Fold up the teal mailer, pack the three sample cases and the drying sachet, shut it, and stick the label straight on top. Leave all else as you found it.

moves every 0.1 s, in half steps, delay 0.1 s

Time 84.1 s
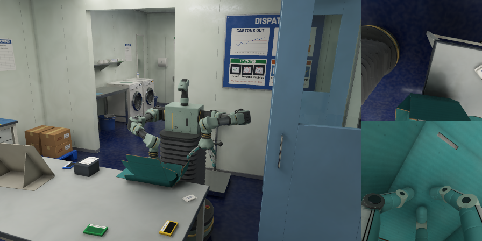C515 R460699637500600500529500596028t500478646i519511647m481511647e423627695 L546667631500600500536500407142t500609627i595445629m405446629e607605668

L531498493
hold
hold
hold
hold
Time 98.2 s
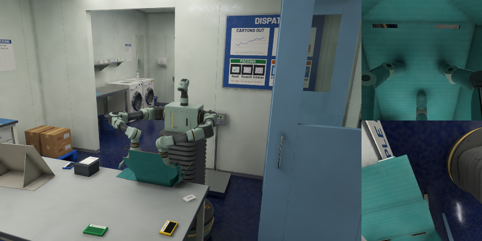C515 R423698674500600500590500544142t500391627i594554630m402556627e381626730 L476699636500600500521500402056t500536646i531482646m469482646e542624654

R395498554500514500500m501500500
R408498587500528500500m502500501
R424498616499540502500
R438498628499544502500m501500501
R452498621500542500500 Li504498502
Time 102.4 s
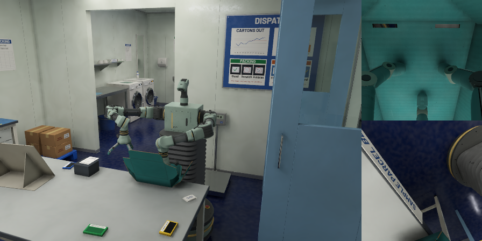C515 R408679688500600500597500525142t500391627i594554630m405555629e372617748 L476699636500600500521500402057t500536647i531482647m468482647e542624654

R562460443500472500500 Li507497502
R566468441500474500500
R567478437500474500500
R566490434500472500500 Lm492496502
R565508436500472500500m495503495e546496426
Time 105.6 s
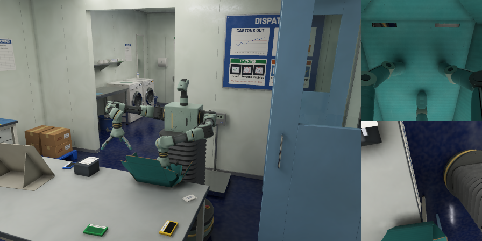C515 R395667682500600500586500552142t500393629i594554630m406554630e373609749 L476699636500600500521500402057t500536647i532482647m468482647e542624654

Rt500523517i479488516m521488516 Li505498502
Rt500520514i481489513m519489513
hold
Lm496496502
hold
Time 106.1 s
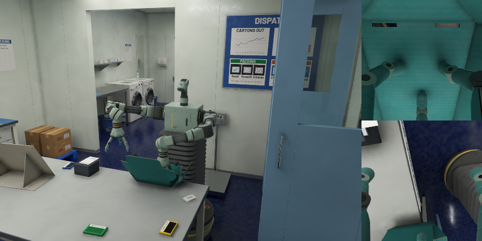C515 R396667682500600500586500552142t500418647i572542646m428541646e373609749 L476699636500600500521500402057t500536647i532482647m468482647e542624654

hold
R513492490497518481500t500509499i492495500m508496500 Lm496496501
R525488482494538463500t500512499i489494500m511494500
R534482475490554446500i490494500
R537482472488562439500t500508500i491495500m509495500 Li505498502
R540490471487564436500t500507500i490494500m510494500
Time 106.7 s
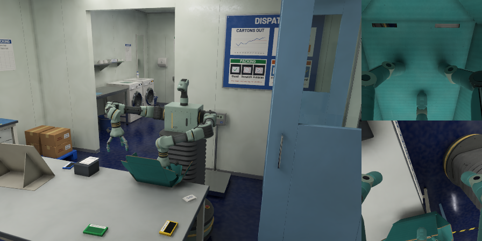C515 R399665680517598496592485536124t500430646i561535647m439535647e372614751 L476699636500600500521500402057t500536647i532482647m468482646e542624654

R539504473487564436500t500506500i490494500m510494500 Lm497496502
R533542477491556444500t500506500i491495500m509495500
R527578481492544456500t500506500i490494500m510495500e487572531 Li504498502
R518598488t500507500i490494500m510494500
R511596494497514486500t500508500i490494500m510494500
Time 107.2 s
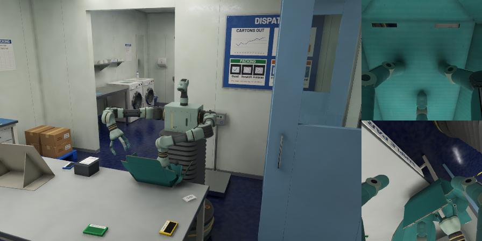C515 R407673674548585477588452503093t500441647i545526647m455526647e369626757 L476699636500600500521500402057t500536647i532482647m468482646e542624654

R507568499t500509500i490494500m510494500
Rt500509500i490494500m510494500
Rt500508500i495497500m505497500 Lm498496502
Rt500511500i495497500m505497500
Rt500512500
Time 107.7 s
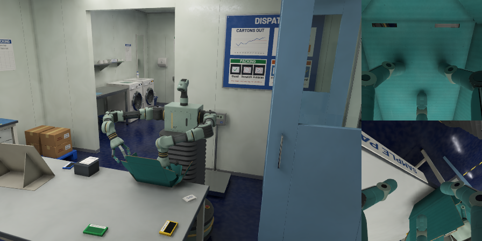C515 R407682674549583475586450501068t500452647i534520647m466520647e369630758 L476699636500600500521500402057t500536647i532482647m468482647e542624654

Rt500502500i495497499m505497499
Rt500511497i483490494m517490494
Rt500503499i496498499m504498499
R502500501t500513497i489494496m511494496 Li503498502
Rt500499502i509505503m491505503e502498496 L505520504e495508502
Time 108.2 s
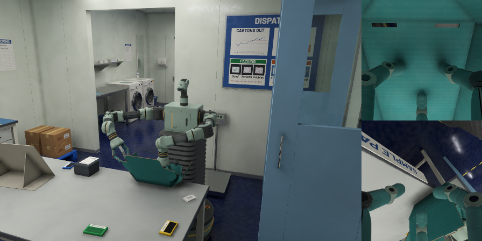C515 R407682674549583475586450502043t500465645i523513644m477513644e369630758 L476699636500600500521500402057t500536647i532482647m468482647e542624654

Le493504501
Rt500495502e502486496 L505522504e491500501
Re502482494 Le490500502
R503500499e502476494 Lm498496501e490500502
Re502474494 Le490498504
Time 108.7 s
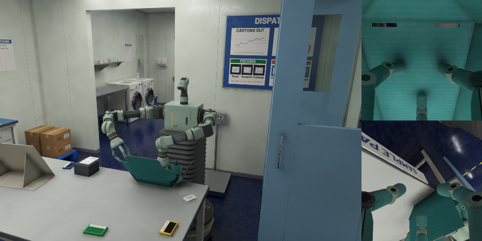C515 R407682674549583475586450502055t500464647i531518647m469518647e369628758 L476699636500600500521500402057t500536647i532482647m469482647e542622654

Re503472493 Li502498501e490498504
Re503472493 Le491500505
Re505472493 Le491500505
Re505472493 Le491498507
Re505468493 Le488496508
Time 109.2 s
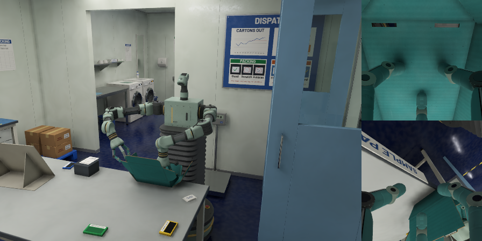C515 R407682674549583475586450502056t500464647i531518647m469518647e369623758 L476699636500600500521500402057t500536647i532482646m469482646e541619654

Re505468493 Le487494510
Re506468492 L507520505e487496510
R502498501e506470492 Li501499502e487496512
Re506470492 Le487496512
Re506476492 Le487498512
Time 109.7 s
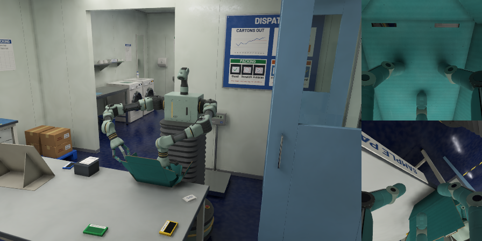C515 R407682674549583475586450502056t500464647i531518647m469518647e370616757 L476699636500600500521500402057t500536646i532482646m469482646e539616655

Re505482493 Lm499496502e489502511
R502498501 L507518505i501499502
Li500499502
hold
hold
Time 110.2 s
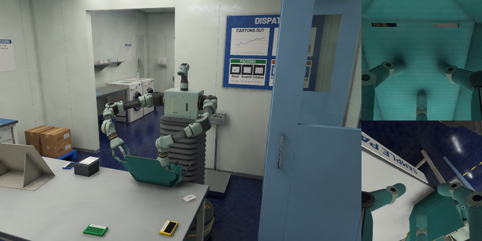C515 R407682674549583475586450502056t500464647i531518647m469518647e371614756 L476699636500600500521500402057t500536647i532482647m469482647e538614656

R502496501
R503496503 L508520508 B501500500
R503496508 L508520512 B504500500
R505496515 L509520519 B507501500
R507498520 L510520524 B509501500
R509500525 L512520529498502499500i499499501 B512501501
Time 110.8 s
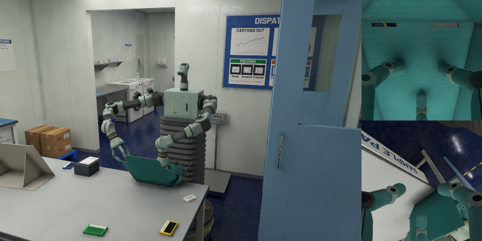C515 R407682674549584475586450502056t500464647i531518647m469518647e370614756 L475699636500600501521501402057t500536647i533481647m469481647e538614654

R510498532 L514520534m498497501 B514501501
R508498538 L514520538m498498501 B515501501
R510498539 L516520541i498502500 B516501500
R511496541 L515520543m497500501 B516502501
R511498541500502500500 L516520541i497503500 B516502501
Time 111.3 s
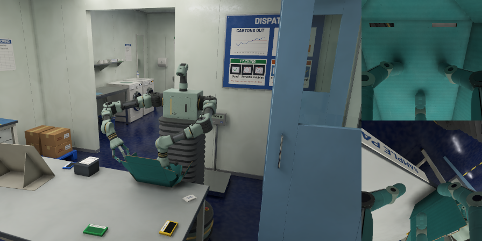C515 R407682673549583475586450502056t500464647i531518647m469518647e366613754 L475699635500600501521500402059t500536647i534479647m470480646e540613646

R512498539 L514518538i496504501m496500502 B514501501
R511496537 L516518535t500498500i497503500m501503501 B513501500
R509498532 L513518531t500494499i493506499m506506499 B511501500
R507496525 L511518526t500492498i491506498m508507498 B509501500
R508498516 L512518518t500494498i491505498m507506498 B506500500
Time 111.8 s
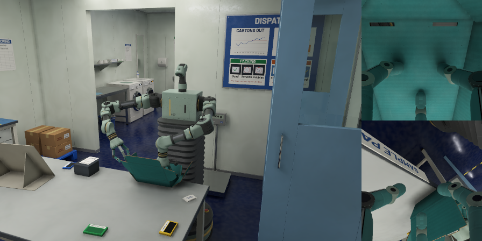C515 R407682673549583475586450501056t500464647i531518647m469518647e364612754 L475699636500600500520500402054t500532646i533482646m471482646e540613640

Lt500499500i493503499m504503499
Lt500502501i495502501m500500501
Lt500504501i497502501m497499501
Lt500504501i498501501m497498501
Lt500504501m497497501
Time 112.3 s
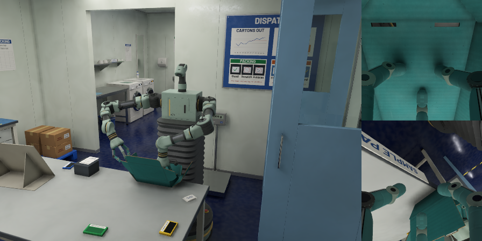C515 R407682674549583475586450501056t500464647i531518647m469518647e363612755 L475699636501600500520500402047t500531645i530483645m474486645e540613639

Li499500501
Li500499502m496497502
R502496501
Lt500504502
Lm496496502
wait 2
Ri508505500 L502498501
Ri518510501
Ri518510501
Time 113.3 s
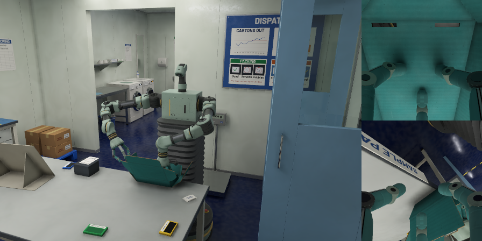C515 R407682674549583475586450501061t500464647i537521647m469518647e363612755 L475699636501600500521500402050t500532646i530483646m473485645e540613639

Ri518510500 L502500501t500503500
Ri518511498
Ri516510497
Ri513508497 Lt500501500i501499500m496498501
Ri510506498
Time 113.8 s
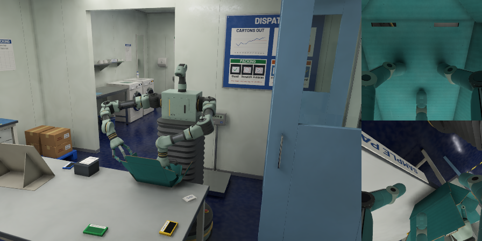C515 R407682674549583475586450501081t500464647i563537646m469518647e363612755 L475699636501600500521500402053t500535646i531483646m472483646e540613639

Ri507504499 Lm495498501
Ri506503499
Ri506503499 Li501499501m494498501
Ri506503498
Ri506504498 Lm494498501
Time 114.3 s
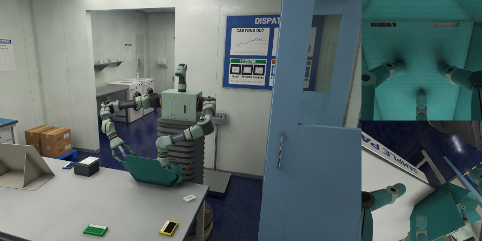C515 R407682674549583475586450501089t500464647i574542644m469518647e363612755 L475699636500600500521500402055t500535646i531482646m470483646e540613639

Ri506504498
Ri505503498
Ri504502499
Ri502501499 Lm497498501
R504496502 Li502499501m497498502
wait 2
Li502498501
hold
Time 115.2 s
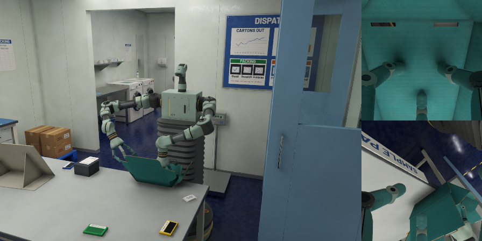C515 R407681674549583475586450501094t500464647i581547641m469518647e363612755 L475699636500600500521500402056t500535646i531482647m469482647e541613639

hold
L503508503
L503514503
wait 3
R512524496499500497500
R525542493498500495500 Li501498501m496498501
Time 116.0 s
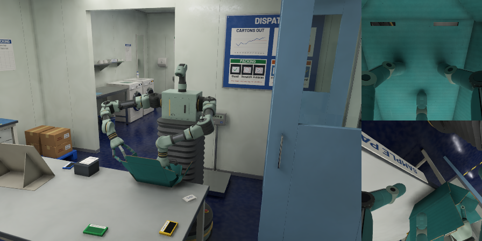C515 R407681674549583475586450501094t500464647i581547641m469518647e363612755 L475699636500600500521500402056t500535646i532482647m469482647e540613639

R547538487495498485500
R565516479494498478500
R578488474492498473500 Li500498501
R585472472492500473500
R588464471491500475500
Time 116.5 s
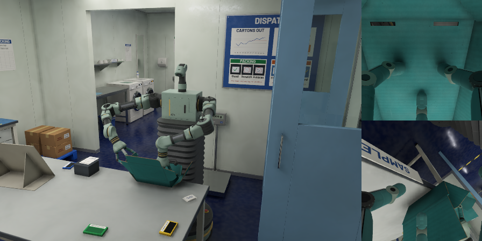C515 R418685670559576472579439504095t500464647i581547641m469518647e365618751 L475699636500600500520500402056t500535646i532482646m469482646e540613639

R589462472492500477500
R592464471492500482500 Li500497501
R592468471494500489500
R589476474488504502500 Lm496498502
R579484476481508514500
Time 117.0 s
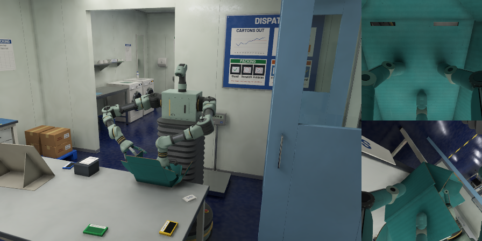C515 R433679666567568469572431507094t500464647i581547641m469517647e367621745 L475699636500600500520500402056t500535646i532482646m469482646e540613639

R561492484474514522500e502486475
R540498493468516526500
R526500500465518527500 Li499497501
R515504500464520530500e507542520
R510506496460522533500e518572525
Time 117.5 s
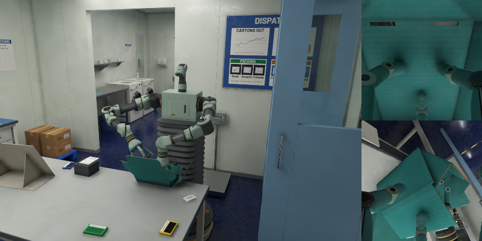C515 R442679663554570452582444511094t500464647i581547641m469516647e367621744 L475699636500600500520500402056t500535646i532482646m469482646e540613639

R505506487460524535500e529600529
R495504470468520526500e531592519
R485502453481514516500e528568501 Li499497502m495497502
R483502441496508509500
R489504437510502508500
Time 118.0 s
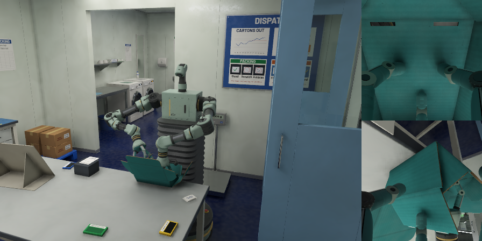C515 R442680658536565433591461511095t500464647i582547640m469517647e372635746 L475699636500600500520500402056t500535646i531482646m469482646e540613639

R509510441528498510500i498499501
R524512447540496512500i496498502e527468377 Li499496501
R528512464537496511500i493496504e525466391
R520506478525498508500i490496505
Ri488496507 Lm496497502
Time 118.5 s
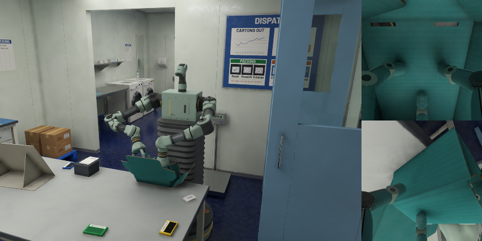C515 R443682649532578446593465506095t500464647i584546639m469516646e375631730 L475699636500600500520500402056t500535646i531482647m468483647e540613639

Ri485498507
Li500496501
Lm496496502
L505510504
L505484504m496495502
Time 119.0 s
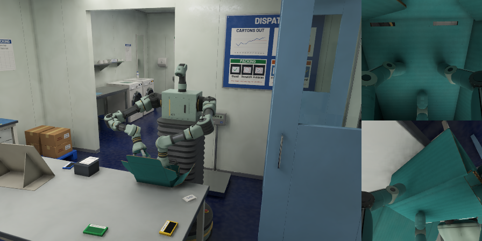C515 R443682649532580448594466505093t500464647i580545641m469515646e375630729 L475699636500600500520500402055t500535646i531482647m469483647e540613639

L505452504
L503408503
Ri509502495 L502370501499496502500i501502499m501500499
Ri516503492 L504348502496482505500i501503499m503503498
Ri518503490 L505344498494462510500
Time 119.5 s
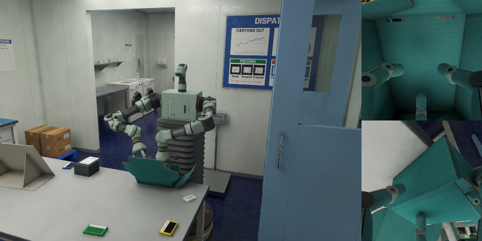C515 R444682648532580448594466505096t500464647i580546641m465518647e376631728 L475684636500600499522499403058t500535646i531480647m467480648e543603637

Ri505501497 L508354492491438518500m502502499
Ri496500502 L509370489488422523500i500501500
Ri493499504 L508410490491434522500
Ri495499503
Ri497499502
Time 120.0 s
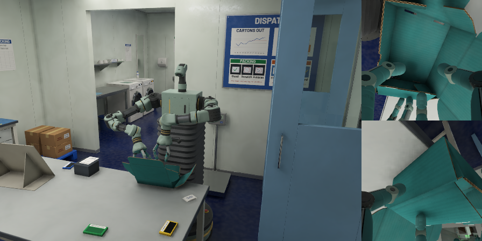C515 R444682648531580448594466504098t500464647i583547640m465518647e376631728 L476662634489599491558499419056t500535646i531482647m469482647e552592636

L502492501499494502500
hold
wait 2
R502498501500500500500
hold
hold
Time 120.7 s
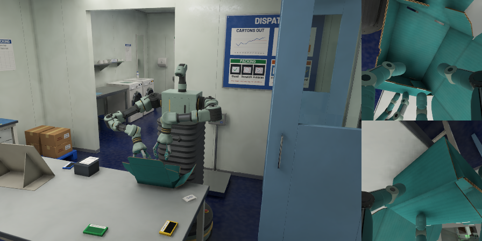C515 R444682648532579448594466504097t500464647i581547641m466518647e376631728 L476661634489599490560499420056t500535646i531482647m469482647e552592636

hold
hold
R505500504501500503500 L503484499498486506500
L503470497496472509500
L504456495493460512500
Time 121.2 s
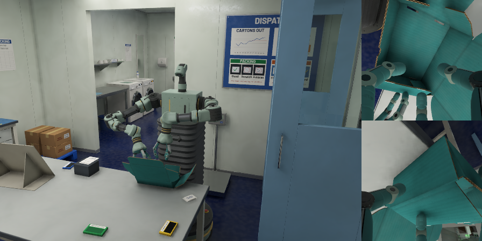C515 R444682648531580448594466504097t500464647i581547641m465518647e376631728 L476659633487599488566500425056t500535646i531482647m469482647e553592636

L506448496491452516500
R505500504502500501500 L505434493490436520500
L506420492487422525500
L505410489486410529500
L504404484485402531500
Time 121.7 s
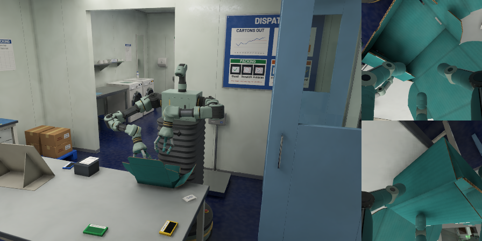C515 R444682648531580448594466504097t500464647i581547641m465518647e376631728 L476648631483596476589505455056t500535646i531482647m469482647e556588637

L501402472485400531500
R502500501 L494406456486402529500
L483422426490418524500
L469444396495438517500
L462468372501462509500
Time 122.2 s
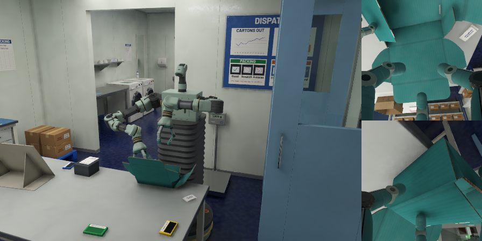C515 R444682648531580448594466504097t500464647i581547641m465518647e376631728 L474632621486590459597520511056t500535646i531482647m469482647e553581638

L457488359506480502500
L456500354509492499500
L457504359510498498500
L462504376507500499500
L469504401
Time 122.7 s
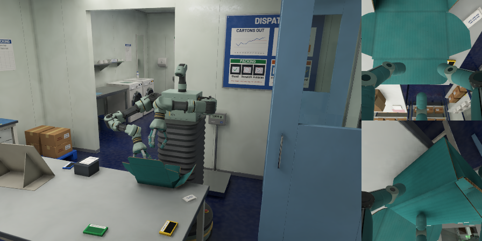C515 R444682648531580448594466504097t500464647i581547641m466519647e376631728 L466631595490592463596519521056t500535646i531482647m469482647e539583639

L482504439503502499500
L491502468500502500500
hold
hold
hold
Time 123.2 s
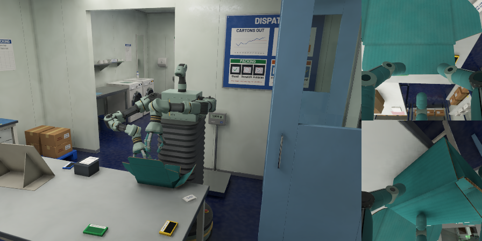C515 R444682648531580448594466504097t500464647i581547641m466519647e376631728 L463632587490593464596519521056t500535646i531482647m469482647e532584640

hold
L509516484503498499500
L513536469505496498500
L520556456507494499500
L521566459509492499500
L521568481
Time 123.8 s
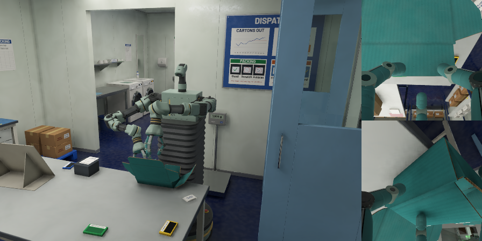C515 R444682648531580448594466504097t500464647i581547641m466519647e376631728 L465637582491594466596517523056t500535646i531482647m469482647e529588641

L518562508
L520540534498498499500
L522514552496500500500
L522490563495500502500
L523478566493500501500
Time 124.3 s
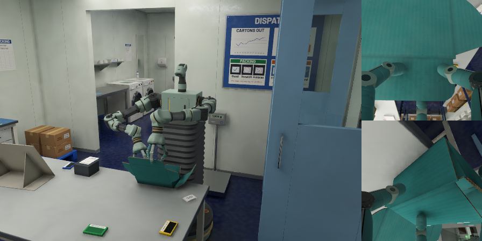C515 R444682648531580448594466504097t500464647i581547641m466519647e376631728 L468646585492594467595517525056t500535646i531482647m469482647e536592638

L522474567493500501500
L522472567493500501500
L523474566495500502500
L523474566495500502500
L521478565
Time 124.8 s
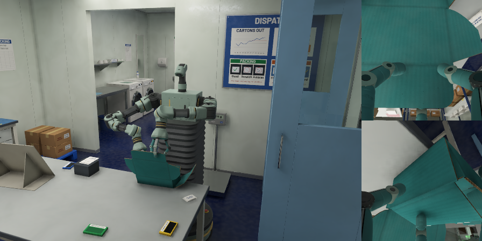C515 R444682648531580448594466504097t500464647i581547641m466519647e376631728 L471642597491592462595519524056t500535646i531482647m469482647e546589637

L521482565497500501500
L520484562
L520486562497500501500e523480501
L520484562e519480501
L522486563497500501500
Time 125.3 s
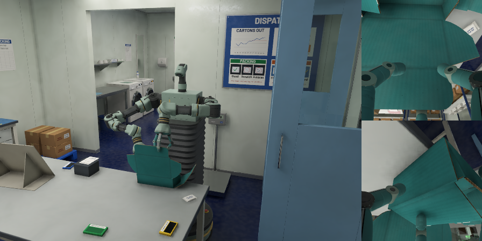C515 R444682648531580448594466504097t500464647i581547641m466519647e376631728 L475639608490591460595521524056t500535646i531482647m469482647e551585637

L522486563
L519486558498500499500e509502499
L515488543
hold
hold
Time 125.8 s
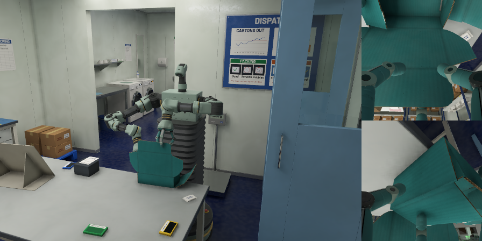C515 R444682648531580448594466504097t500464647i581547641m466519647e376631728 L478637618490591459595521523056t500535646i531482647m468482647e554584637

hold
hold
R509502484520494510500 Lm501501500
R517508468537490522500
R523512455556486532500
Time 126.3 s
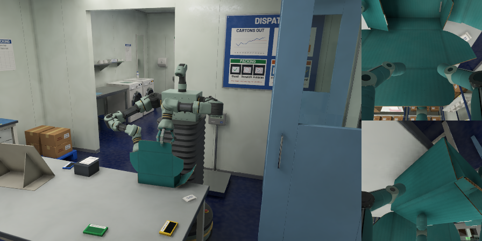C515 R444683647529584454595469504096t500464647i581547641m468519647e377629723 L478636619490591459595521524056t500535646i531482647m468482647e554585637

R525518456566486540500
R521524465572490547500 L504498502499500502500
R515528478570494551500i499500500
R509518489552498541500i496500502
R504510495532500528500i492499503 L501498503m502500500
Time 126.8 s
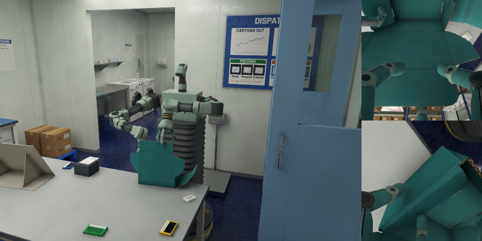C515 R447688642506600494600494503098t500464647i584547639m468519647e395617695 L478636619490591459595522523056t500535646i531482647m469482647e554585637

Ri489499505 Lm501500500
R497500501i488498506
Ri489499506
hold
hold
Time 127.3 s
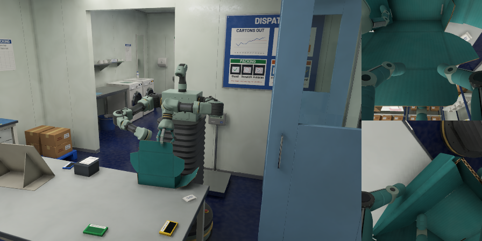C515 R447688642500600501600500502094t500464647i577548642m467519647e400615692 L478636619490590459595522523056t500535646i531482647m469482647e554585637

hold
L499470493
L499446493500506500500
L508442518500530500500
L519464553501558498500
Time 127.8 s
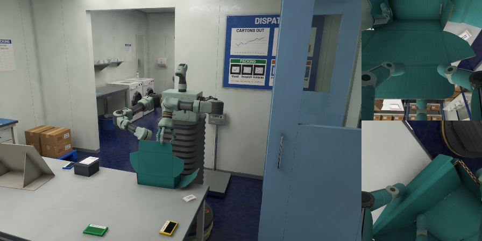C515 R447688642500600501600500502093t500464647i576548643m467519647e400615691 L478631618488591459595522521056t500535646i531482647m469482647e555582638

L529498577502582494500
Ri509499496 L528524579504596491500
Ri514499492 L520548562509600484500
Ri515497492 L511564541510600476500
Ri507500496 L500578522512598470500
